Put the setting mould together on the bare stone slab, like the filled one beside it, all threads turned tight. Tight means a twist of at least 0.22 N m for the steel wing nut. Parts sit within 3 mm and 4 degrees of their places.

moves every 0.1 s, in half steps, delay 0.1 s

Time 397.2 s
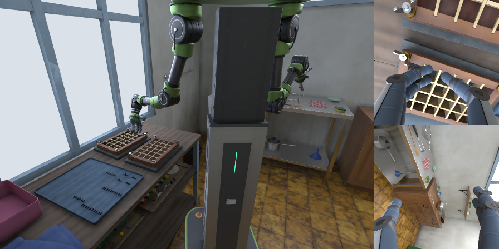C523 R705560588571528565520404519126t500425646i512574647m488574647e618580508 L403651560500600504490503401016t500517645i512484646m488483646e468572522

L417498370505358503500
L420500372504362506500
L428504384503376504500
L439508401500394500500
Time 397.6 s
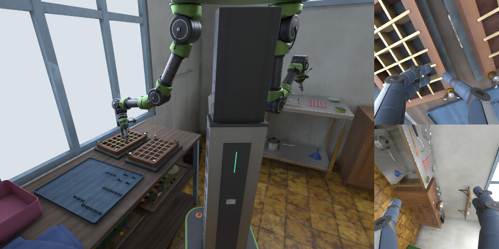C523 R704560588571528565520404519126t500425646i512574647m488574647e618580508 L389651539495600505565507424020t500519645i512482647m488482646e455568516

L456508427498422499500
L472508453498450499500
L487504476500474500500
hold
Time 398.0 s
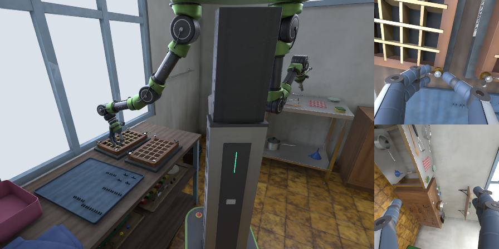C523 R704560588571528565520404519126t500425646i512574647m488574647e618580508 L382653527494600502591506459020t500519645i512482647m488482646e446564512

hold
hold
hold
L501510498500502500500
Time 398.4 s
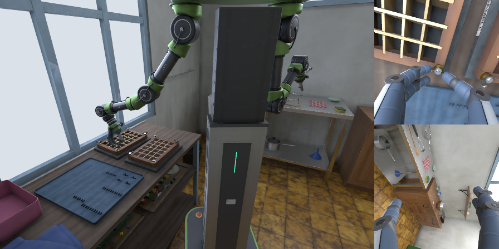C523 R704560588571528565520404519126t500425646i512574647m488574647e618580508 L381653527493600502592507461020t500519645i512482647m488482646e446564512

L504518497
L504526497499504502500
L505526498
L503522499
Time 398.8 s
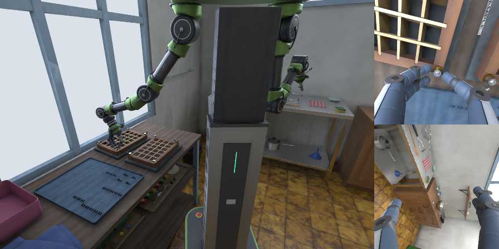C523 R704560588571528565520404519126t500425646i512574647m488574647e618580508 L382657527493600502591507460020t500519645i512482647m488482646e445563513

L503516499500504500500
L501510498497516496500
L504504497496530494500
L504500497496542494500
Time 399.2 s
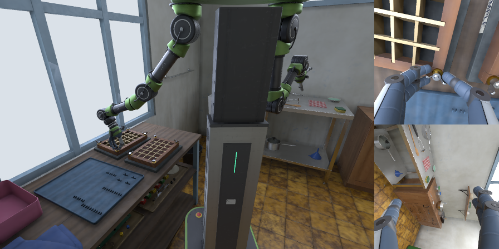C523 R704560588571528565520404519126t500425646i512574647m488574647e618580508 L382659527495600501588505453020t500519645i512482647m488482646e442560514

L504498497497546496500
L502498496498548495500
L502498496496548494500
L502498496496548494500
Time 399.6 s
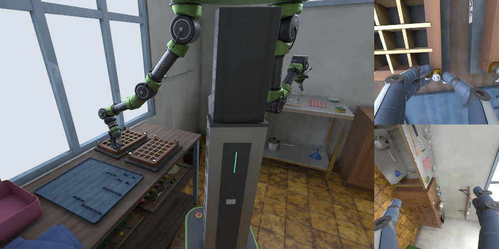C523 R704560588571528565520404519126t500425646i512574647m488574647e618580508 L382659526498600501573502431021t500520645i512482647m488481646e442560516

L502498496497550496500
L503498495499550497500
L503498495500550500500
L503498495500548500500
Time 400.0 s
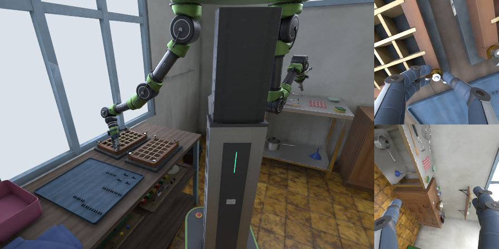C523 R704560588571528565520404519126t500425646i512574647m488574647e618580508 L382659526500600500551500414021t500520646i512482647m488481646e445562516

L503498495499548502500
L502498496500540500500
L502498496500530500500
L502498496500522500500
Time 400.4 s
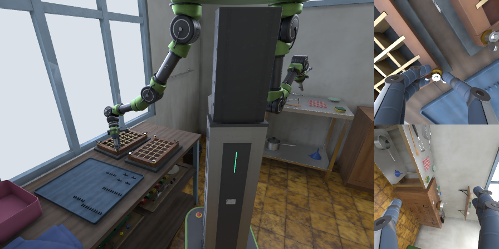C523 R704560588571528565520404519126t500425646i512574647m488574647e618580508 L383659526500600500530500405021t500519646i512482647m488481646e450566516

L502498496500518500500
L502498496499518502500m500501501
L501498498499518502500t500501500
L501498498500520500500
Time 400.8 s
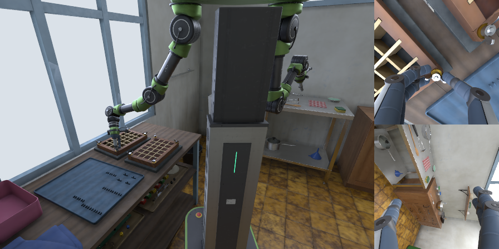C523 R704560588571528565520404519126t500425646i512574647m488574647e618580508 L383659526500600500521500402021t500519646i512482647m488481647e453567515

L501498498498520499500m500501500
L502498496498520499500
L502498496500518500500
L502498496500518500500
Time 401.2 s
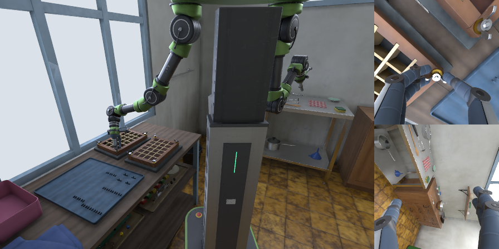C523 R704560588571528565520404519126t500425646i512574647m488574647e618580508 L383659526500600500512500401021t500520646i512482647m488482647e455568515

L502498496500518500500
L501498498500498500500
L501498498500492500500m500501499
hold
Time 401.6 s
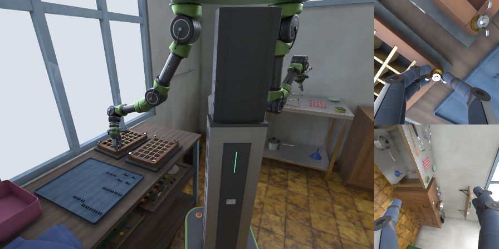C523 R704560588571528565520404519126t500425646i512574647m488574647e618580508 L383659526500600500511500401021t500520646i512482647m488482647e455568515

hold
hold
L504498497500510500500
L504498497500520500500
